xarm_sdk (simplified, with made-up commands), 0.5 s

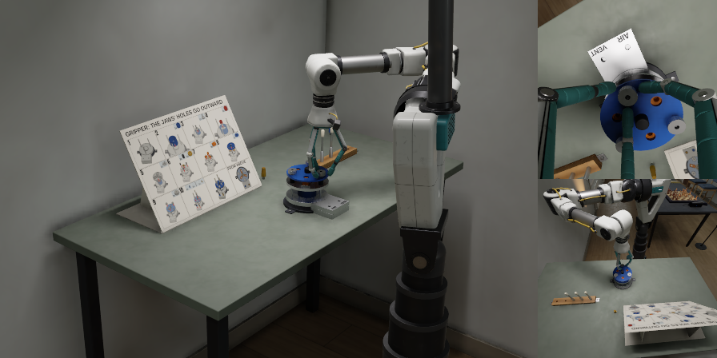R 357 -375 114, 0 0 -100, 97 23 0, 34, tips 0 -23 199, 20 12 199, -20 12 199. Base. Camera -204 1749 1043, 29 -87 -40, -95 -32 1
arm.set_servo_cartesian([357.0, -375.1, 114.1, -179.9, 0.2, 103.1])
arm.set_gripper_position(166)
arm.move_thumb(0.0, -23.5, 199.5)
arm.move_index(20.0, 12.2, 199.1)
arm.move_middle(-20.0, 12.2, 198.9)
base.move(0.0, 0.0, 0.0)

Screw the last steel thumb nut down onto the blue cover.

arm.set_servo_cartesian([357.6, -375.0, 113.4, -179.8, 0.0, 96.3])
arm.set_gripper_position(23)
arm.move_thumb(0.0, -6.9, 194.8)
arm.move_index(2.1, 0.8, 193.4)
arm.move_middle(-1.8, 1.6, 193.8)
